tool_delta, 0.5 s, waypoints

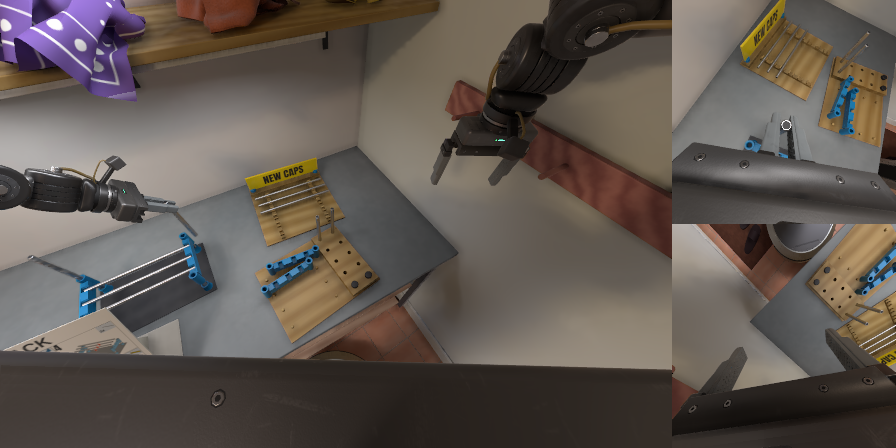R 265 331 345, 0 100 0, -100 0 2, 110. L -453 488 397, 47 77 44, 68 0 -74, 11. Base. Head 1 54. Camera 772, 0 82 57, 100 0 0

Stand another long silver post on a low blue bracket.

R500500500500500500500 L481483489500500500489 B500500500
